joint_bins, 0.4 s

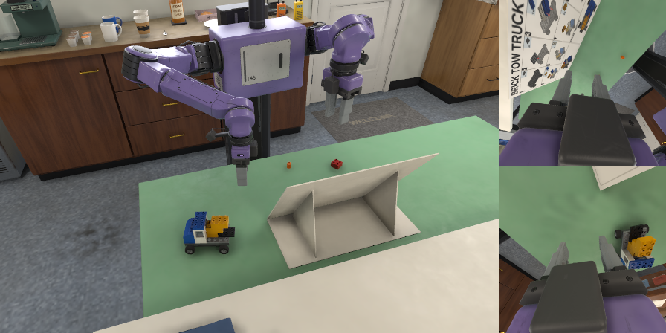R joints 118 50 54 104 -50 -87 5, 502 -240 138, 0 -1 -100, 92 -39 1, 60. L joints 112 1 86 44 -26 -128 12, 591 9 332, 0 0 -100, -98 -20 0, 41. Torso joints 659. Base. Camera 1255 -487 787, -74 27 -62, 36 93 -3

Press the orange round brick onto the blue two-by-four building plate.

129 86 137 155 126 146 184 125 128 128 128 128 128 128 128 110 128 128 128 128
